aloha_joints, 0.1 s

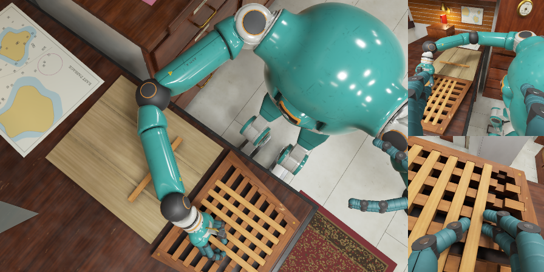R joints 102 42 -67 79 -73 57 -151, 576 69 824, -3 65 -76, 93 29 21, 15, tips 0 -17 146, 12 18 147, -12 13 148. L joints 48 66 55 137 -42 87 -85, 267 204 1128, 19 -91 -38, -98 -21 3, 126, tips 0 75 145, 12 -74 147, -12 -74 147. Torso joints 360. Base. Camera 601 21 1836, -23 -19 -95, -64 77 0
[0.844, 1.152, 0.953, 2.384, -0.734, 1.513, -1.475, 1.00, 0.000, 0.075, 0.145, 0.012, -0.074, 0.147, -0.012, -0.074, 0.147, 1.788, 0.739, -1.177, 1.379, -1.279, 0.999, -2.634, 0.12, 0.000, -0.017, 0.146, 0.012, 0.018, 0.147, -0.012, 0.013, 0.148, 0.360, 0.000, 0.000, 0.000]

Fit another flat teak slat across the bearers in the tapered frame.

[0.844, 1.153, 0.953, 2.383, -0.734, 1.513, -1.475, 1.00, 0.000, 0.075, 0.145, 0.012, -0.074, 0.147, -0.012, -0.074, 0.147, 1.787, 0.748, -1.181, 1.401, -1.298, 0.982, -2.624, 0.10, 0.000, -0.015, 0.146, 0.012, 0.018, 0.147, -0.012, 0.009, 0.145, 0.360, 0.000, 0.000, 0.000]
